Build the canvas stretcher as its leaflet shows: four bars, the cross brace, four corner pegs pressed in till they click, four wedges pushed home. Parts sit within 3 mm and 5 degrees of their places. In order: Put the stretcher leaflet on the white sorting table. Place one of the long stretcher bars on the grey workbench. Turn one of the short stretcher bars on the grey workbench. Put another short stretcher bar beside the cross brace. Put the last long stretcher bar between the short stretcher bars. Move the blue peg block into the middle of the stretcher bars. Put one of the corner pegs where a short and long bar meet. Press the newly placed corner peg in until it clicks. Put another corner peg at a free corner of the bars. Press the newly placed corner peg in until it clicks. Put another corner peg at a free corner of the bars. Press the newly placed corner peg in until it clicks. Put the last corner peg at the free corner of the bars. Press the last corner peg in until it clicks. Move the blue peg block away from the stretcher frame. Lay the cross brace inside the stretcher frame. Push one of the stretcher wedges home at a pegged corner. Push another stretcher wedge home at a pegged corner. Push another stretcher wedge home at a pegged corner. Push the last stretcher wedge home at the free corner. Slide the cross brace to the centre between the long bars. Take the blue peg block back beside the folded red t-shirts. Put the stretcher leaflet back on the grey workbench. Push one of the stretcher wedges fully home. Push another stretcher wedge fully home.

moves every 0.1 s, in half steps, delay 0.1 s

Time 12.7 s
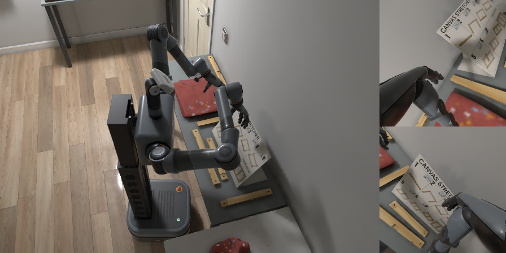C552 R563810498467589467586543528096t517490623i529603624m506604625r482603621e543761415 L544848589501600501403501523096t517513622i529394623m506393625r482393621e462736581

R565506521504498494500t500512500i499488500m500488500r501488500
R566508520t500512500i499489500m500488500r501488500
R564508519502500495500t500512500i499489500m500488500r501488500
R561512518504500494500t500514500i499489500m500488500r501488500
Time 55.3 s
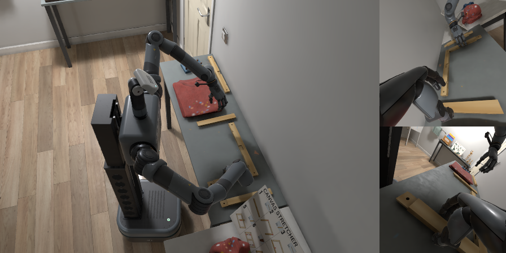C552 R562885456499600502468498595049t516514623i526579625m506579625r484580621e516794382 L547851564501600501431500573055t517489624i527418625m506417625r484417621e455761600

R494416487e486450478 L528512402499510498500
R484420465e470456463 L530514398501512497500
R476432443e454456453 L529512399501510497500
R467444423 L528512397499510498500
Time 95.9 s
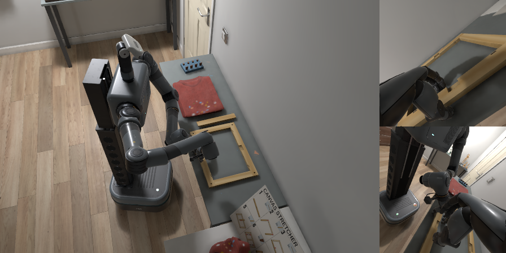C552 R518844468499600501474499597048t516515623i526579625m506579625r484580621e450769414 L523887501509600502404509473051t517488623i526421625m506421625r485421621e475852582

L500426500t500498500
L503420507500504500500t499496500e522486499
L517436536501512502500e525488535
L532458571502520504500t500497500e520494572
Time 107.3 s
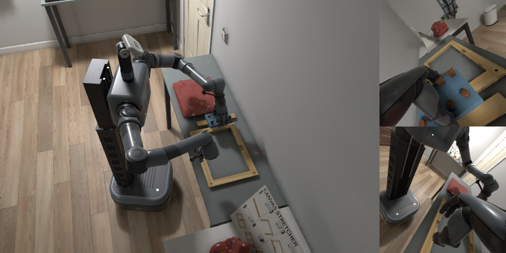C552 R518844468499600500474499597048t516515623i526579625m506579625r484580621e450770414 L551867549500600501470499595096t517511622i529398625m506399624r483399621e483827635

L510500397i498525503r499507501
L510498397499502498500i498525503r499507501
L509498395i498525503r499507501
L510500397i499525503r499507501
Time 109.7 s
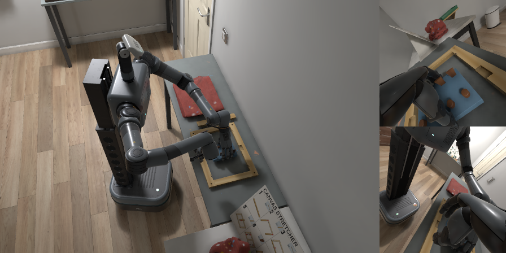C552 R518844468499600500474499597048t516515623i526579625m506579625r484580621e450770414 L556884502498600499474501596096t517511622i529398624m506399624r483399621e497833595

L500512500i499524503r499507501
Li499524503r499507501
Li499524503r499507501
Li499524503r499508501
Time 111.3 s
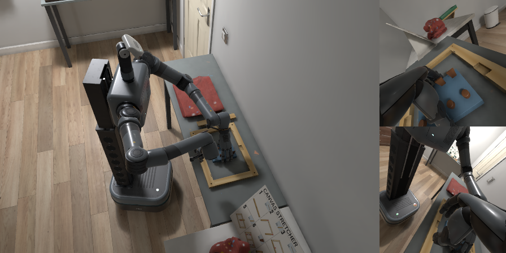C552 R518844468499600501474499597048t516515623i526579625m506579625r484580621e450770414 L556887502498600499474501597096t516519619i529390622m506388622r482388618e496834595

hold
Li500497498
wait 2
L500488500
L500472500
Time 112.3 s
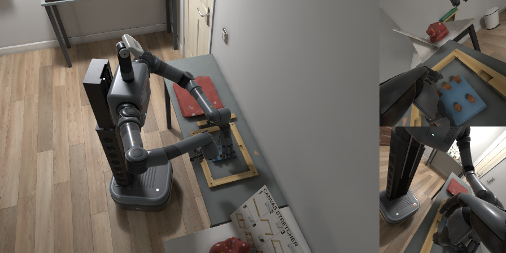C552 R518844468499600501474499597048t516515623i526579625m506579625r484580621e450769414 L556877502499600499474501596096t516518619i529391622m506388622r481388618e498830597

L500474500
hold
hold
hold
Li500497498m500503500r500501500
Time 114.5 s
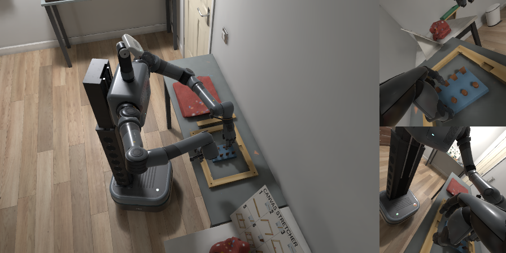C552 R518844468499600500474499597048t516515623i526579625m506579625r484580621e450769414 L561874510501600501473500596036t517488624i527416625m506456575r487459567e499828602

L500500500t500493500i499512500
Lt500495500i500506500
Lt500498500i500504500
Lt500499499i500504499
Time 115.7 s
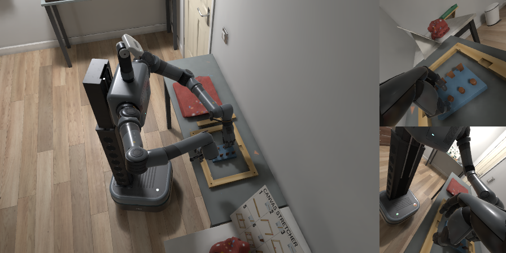C552 R518844468499600501474499597048t516515623i526579625m506579625r484580621e450769414 L561879510502600500474500596014t517475623i525433625m506456574r487459567e498830601

L498518501
L498510501
hold
hold
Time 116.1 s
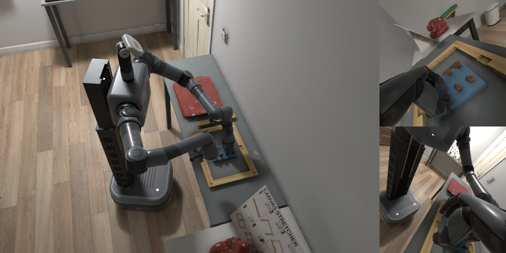C552 R518844468499600501474499597048t516515623i526579625m506579625r484580621e450769414 L561883510502600500474501596015t517476624i525432625m506456575r487459567e497831601

hold
Li500499500
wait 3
Lt500495500i500505500
hold
Lt500495500i500506500
Lt500496500i500506500
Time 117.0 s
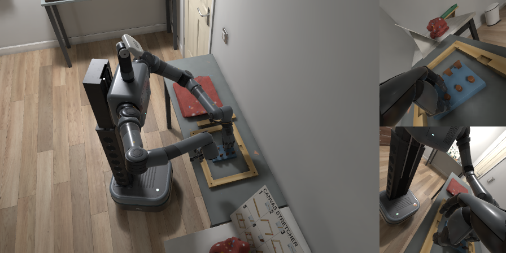C552 R518844468499600501474499597048t516515623i526579625m506579625r484580621e450769414 L561883510502600500474501596010t517472624i525436625m506456575r487459567e497831601

Lt500495500i500506500
Lt500495500i500506500
Lt500495500i500507500
Lt500498499i500504498
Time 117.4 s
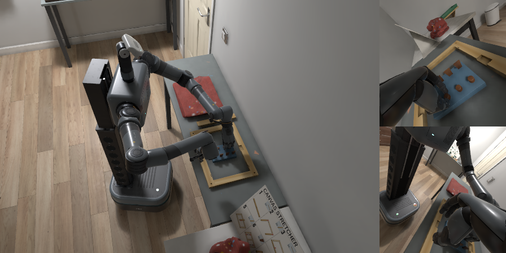C552 R518844468499600501474499597048t516515623i526579625m506579625r484580621e450769414 L561883510502600500474501596003t517468624i525441626m506456575r487459567e497831601

Lt501494498i500507497m500500498r500500498
Lt501490497i499509496m500500497r500500497
Lm500500497r500500497
Lt502489497i499509496m500500497r500500497
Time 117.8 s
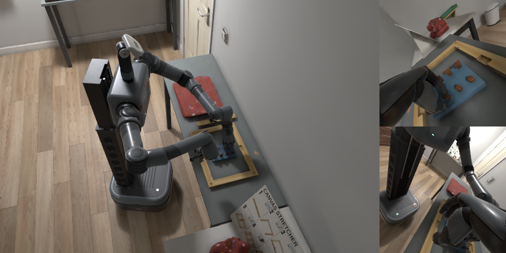C552 R518844468499600501474499597048t516515623i526579625m506579625r484580621e450769414 L561883510502600500474501596002t516468624i524443625m506456572r487459564e497831601

Lm500500497r500500497
Lt503490498m500500497r500500497
hold
L500496500i499510497m500500497r500500497
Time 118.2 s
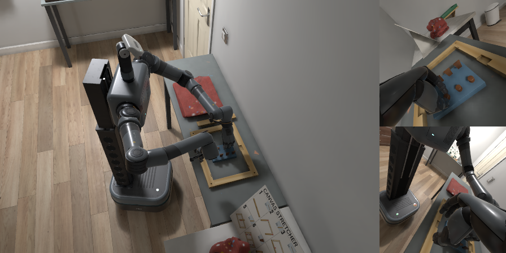C552 R518844468499600501474499597048t516515623i526579625m506579625r484580621e450769414 L561883510502600500474501596001t516467624i524443625m506456569r487459561e497831601

L500488500
L500480500t503491497m500500497r500499497
L500478500
L501470502
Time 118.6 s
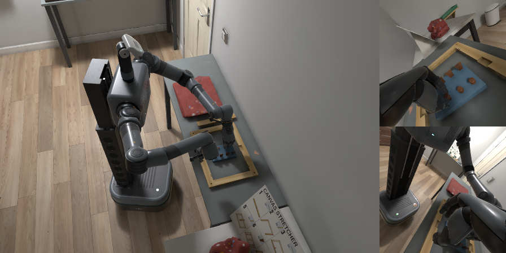C552 R518844468499600501474499597048t516515623i526579625m506579625r484580621e450769414 L561880510502600500474501596001t516467624i524443625m506456565r487459557e497831601

L501452502m500499498r500499499
L506446517
L515454548
L526470576
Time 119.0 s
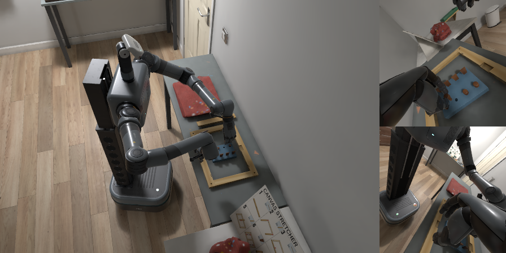C552 R518844467499600501474499597048t516515623i526579625m506579625r484580621e450769414 L562870513502600500474501596002t516467623i524443625m506455563r486458556e499828603

L533488592
L536498602
L536500602
L535500601
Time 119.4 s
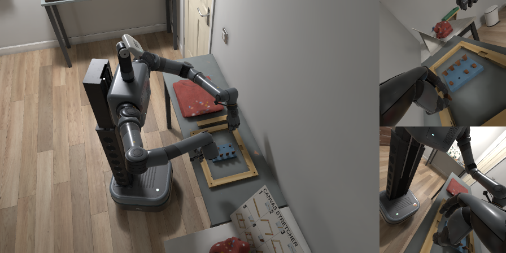C552 R518844468499600501474499597048t516515623i526579625m506579625r484580621e450769414 L569867534502600499474501596002t516467623i524443625m506455563r486457556e497826614

L536500602e493480538
L529508583
L520526553
L510542526503500501500
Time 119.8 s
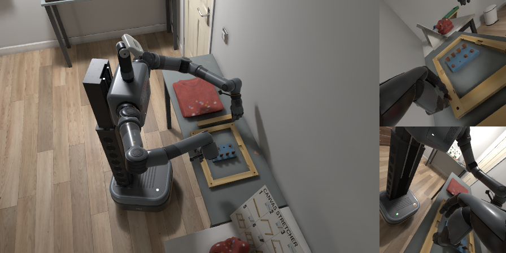C552 R518844468499600500474499597048t516515623i526579625m506579625r484580621e450769414 L576869554502600499474501596002t516467623i524443625m506455563r486457556e495822622

L503542507
L500532500
L498516501
hold
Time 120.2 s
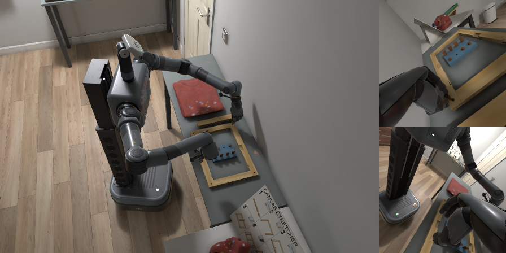C552 R518844468499600501474499597048t516515623i526579625m506579625r484580621e450769414 L577877556501600500474500597002t516467623i524443625m506455563r486457556e494825621

L500500500
hold
hold
L498504501498500501500
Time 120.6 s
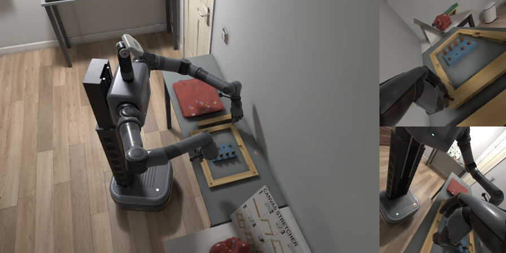C552 R518844468499600501474499597048t516515623i526579625m506579625r484580621e450769414 L577877556501600500474500596002t516467623i524443625m506455563r486457556e494825621

L496508502
L498508501t504490497
L501506497
L503504497
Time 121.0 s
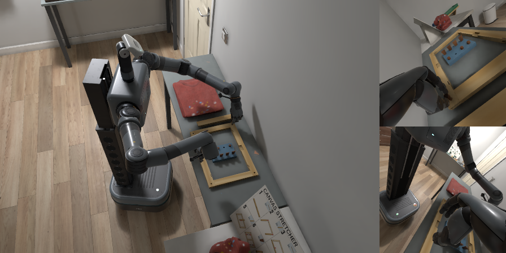C552 R518844468499600500474499597048t516515623i526579625m506579625r484580621e450769414 L577878556501600500474501596002t517467623i524443625m506455563r486457556e494825621

L503504497
L501504497
L500504500
L501504502
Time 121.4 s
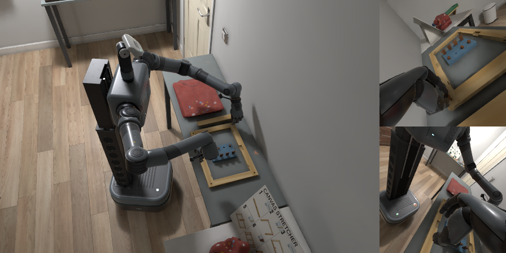C552 R518844468499600501474499597048t516515623i526579625m506579625r484580621e450769414 L577879555501600499474501596002t517467623i524443625m506455563r486457556e494826620

L500506500
hold
hold
hold
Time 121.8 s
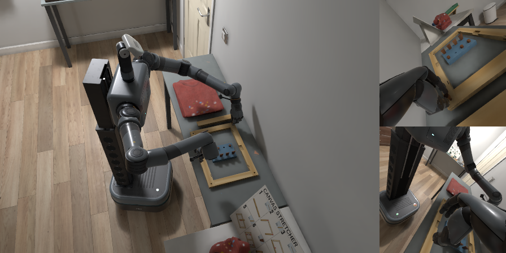C552 R518844468499600501474499597048t516515623i526579625m506579625r484580621e450769414 L577880555501600499474501596002t517467623i524443625m506455563r486457556e494826620

hold
hold
Lt501495499i499505498
Lt499500500i500501500
Lt500501500i500499500
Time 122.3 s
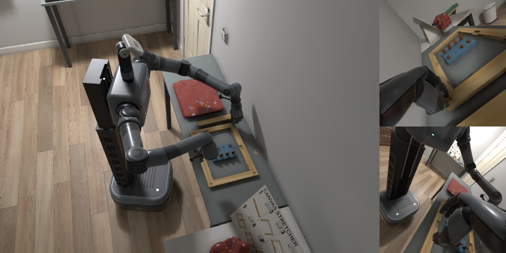C552 R518844468499600501474499597048t516515623i526579625m506579625r484580621e450769414 L577880555501600499474501596002t517467623i524442625m506455563r486457556e494826620

Lt500502500i500499500
Lt501502500i500498500
Lt500503500i500497500
Lt501506500i501492500m500501504r500501504
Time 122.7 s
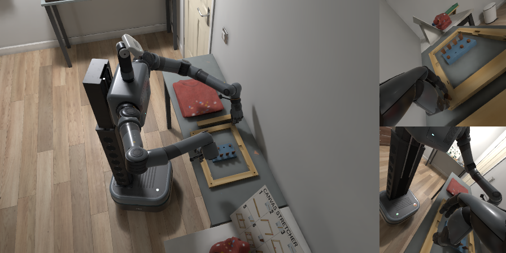C552 R518844468499600501474499597048t516515623i526579625m506579625r484580621e450769414 L577880555501600500474501596006t517470623i525441626m506455563r486457556e494826620

Lt500504500i501494499m500502507r500501505
Lt500501500m500502508r500500506
Li500499500m500500506r500501506
Lm500499505
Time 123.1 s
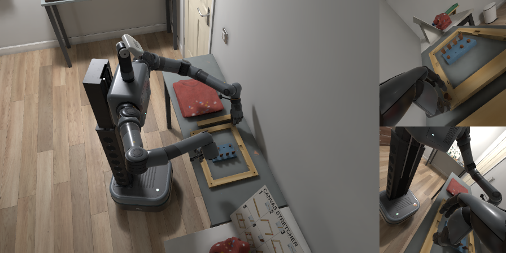C552 R518844468499600501474499597048t516515623i526579625m506579625r484580621e450769414 L577880555501600500474501596012t517474624i525434625m506457570r487458561e494826620

Lr500501503
hold
Lr500500501
hold
L500494500
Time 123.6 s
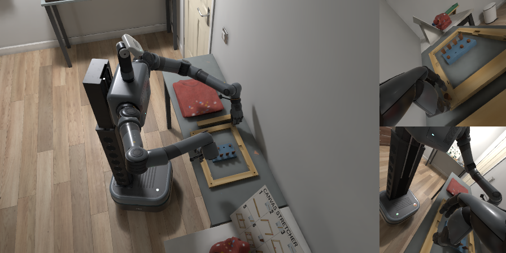C552 R518844468499600501474499597048t516515623i526579625m506579625r484580621e450769414 L577880555501600500474501596012t517474624i525434625m506456575r487460566e494826620

L500484500
L500478496
L500484487
L500492480
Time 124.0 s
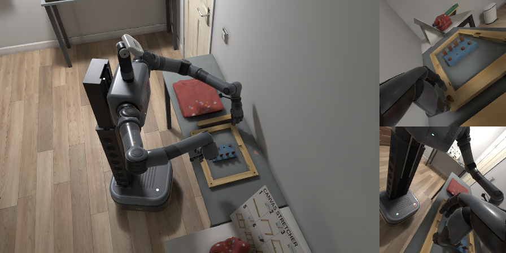C552 R518844468499600500474499597048t516515623i526579625m506579625r484580621e450769414 L577877554501600499474501596012t517474624i525434625m506456575r487459566e495825620

L501498478
L501502482
L499504489
L500506496
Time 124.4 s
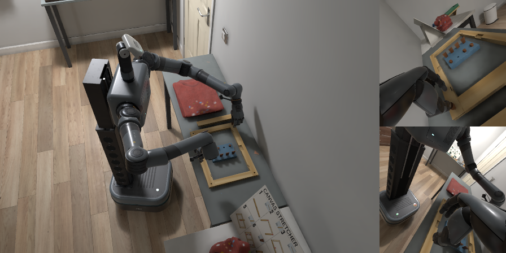C552 R518844468499600501474499597048t516515623i526579625m506579625r484580621e450769414 L577877550501600500474501596012t517474624i525434625m506456575r487459566e496825618

L499508498
L500510500
L500514500
L500518500
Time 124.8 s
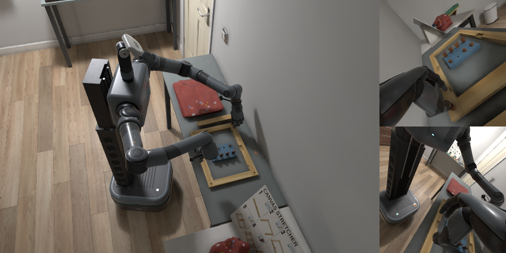C552 R517844468499600501474499597048t516515623i526579625m506579625r484580621e450769414 L577878550501600499474501596012t517473623i525434625m506456575r487459566e496825617

L500520500
L500520500
L500524500
L500526500500500500500
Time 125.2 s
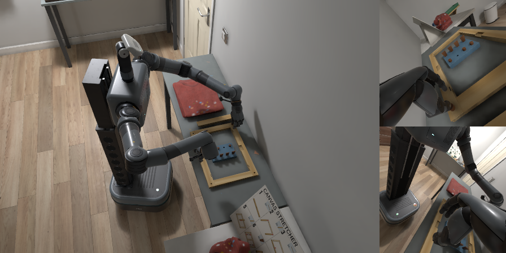C552 R517844468500600500474499597048t516515623i526579625m506579625r484580621e450769414 L578879550501600500474501596012t517474623i525434625m506456575r487459566e496826616

L500526500
Lt499500501
hold
hold
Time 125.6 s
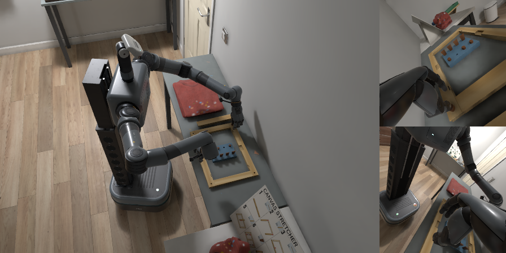C552 R517844468499600501474499597048t516515623i526579625m506579625r484580621e450769414 L578881549501600500473500596013t517474624i525434625m506456575r487459566e496826616

Lt499499500
Lt500499500
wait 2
Rt500499500i500501500m500499499
Rt500493501i501508501m500489495r501494498 Lt500498500
Rt500484501i501517501m500474481r502477488 Lt500498499
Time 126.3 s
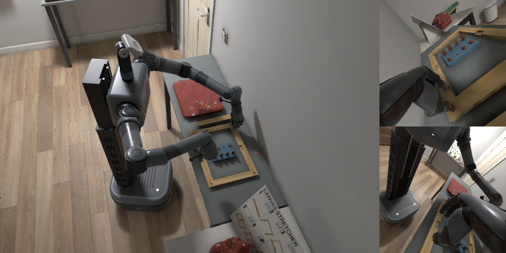C552 R517844468500600501474499597048t516515623i526579625m506579625r484580621e450769414 L578881549502600500473500596013t516474624i525434625m506456575r487459566e496826616

Rt500477499i502522499m500469463r502465469
Rt501480497i502517497m500479459r502470457
Rr500486461
Rm500499490
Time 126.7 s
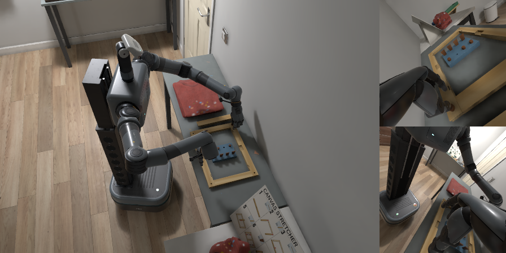C552 R517844468500600500474499597066t516492623i529602625m506545587r487543589e450769414 L578881550502600500473500596013t517474623i525434625m506456575r487459566e496826616

Rm500499496
Lt500498500
Rr500500499
R503502503t500509502i500499500 L500512500
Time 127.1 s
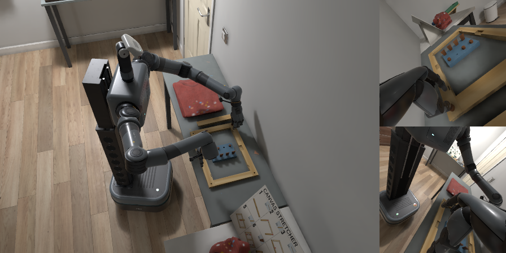C552 R517844468500600501474499597069t517487622i529601625m506544575r487540568e450769414 L578881550502600500473500596013t517474623i525434625m506456575r487459566e496826616

R512512517500506500500t500515502i500494500 L500492500
R524526533500514500500t499517502i499491500 L498466501
R534540550500520500500t499513500i499492499 L496438502
R539546566500526500500t500512500i499492499 L486426502t500501501
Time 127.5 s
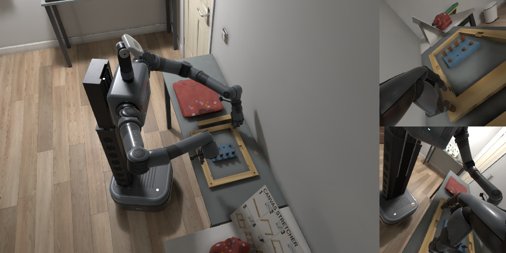C552 R520847471499600501479499598052t517501624i528594626m506543575r487540567e453770414 L577878549501600500474500596011t517472623i525434625m506456575r487459566e496826617

R541550571500528500500t500513500i499490500 L453444504e484488547
R543552570499528498500t500514500i499489500 L424474506t500501500
R544552572499530498500t500510500i499488500e556514527 L424494506
R542552573501530497500t500507500i499488500 L444498503
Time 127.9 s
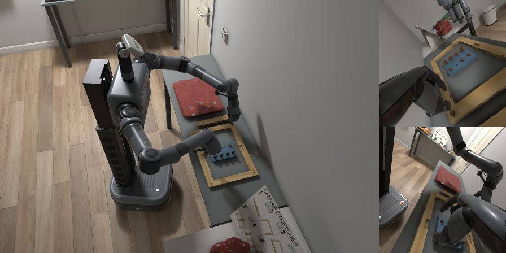C552 R529858486499600500499500600029t517517624i527582625m506543575r487540567e465776418 L568866550502600500473501596012t516473624i525434625m506456575r487459566e492824627

R544552572501530497500t501498500i500497500 L468502502
R541554567499528498500t501513497i499485496m500500498r500500498
R531548548499518498500t500502500i500496500m500501500r500499500 L498502501
R515540524501510497500t500508498i499491498m500501500r500500499
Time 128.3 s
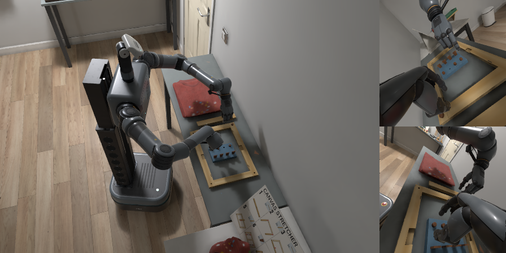C552 R538869502498600500521501598017t517523623i526570624m506543574r487540566e478779426 L560866551502600500473501596012t516473623i525434625m506456575r487459566e487825632

R506526508t502519494i499480493m500500498r500500498
R500510500t499497501i500503501m500500501r500500501
Rt499491502
Rt499487503
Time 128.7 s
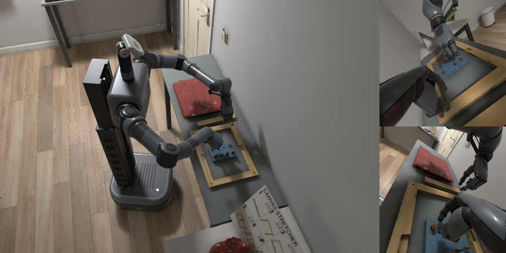C552 R541875505499600500525500597000t518537620i524555621m506544573r487540565e481782429 L560866551502600500474501596012t516473623i525434625m506456575r487459566e487825632

Rt500495501 L500500500
hold
hold
R503512501
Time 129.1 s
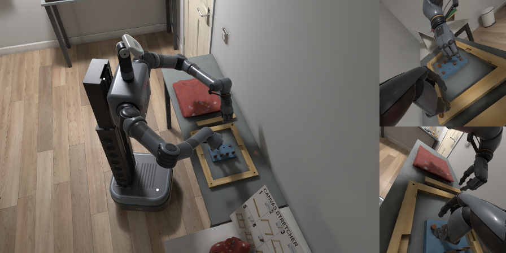C552 R541875505499600500525500597015t517525624i525568625m506544575r487540567e481782429 L560866551501600500474501596012t516473623i525434625m506456575r487459566e487825632

R506526499499500498500
R504530500e511508510
R501526502
R500520500
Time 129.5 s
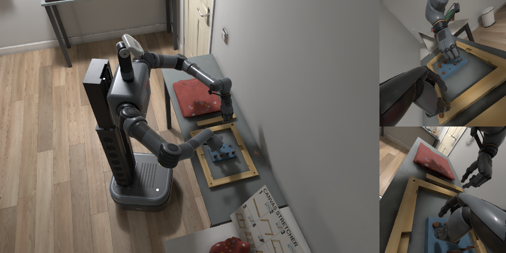C552 R542880505500600500525500597015t517524624i525568625m506544575r487540567e483784430 L560866551501600500474501596012t516473623i525434625m506456575r487459566e487825632

R497518499
R500510500
hold
hold
